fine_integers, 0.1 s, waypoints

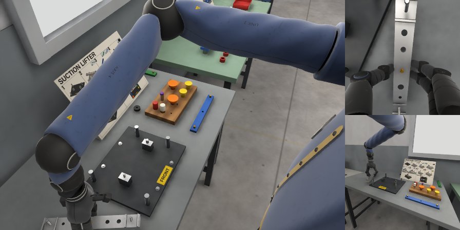R 587 349 48, -1 1 -100, -65 76 1, 34, tips 0 -30 176, 15 26 178, -15 26 178. Base. Camera 180 466 856, 43 -56 -71, -79 -61 0
58651,34903,4793,10829,-29396,-147,3389,0,-3010,17568,1517,2630,17776,-1517,2628,17757,0,0,0

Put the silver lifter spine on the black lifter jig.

58651,34903,7793,10836,-29379,-180,1911,0,-620,16723,1517,812,17214,-1517,897,17211,57,5,2
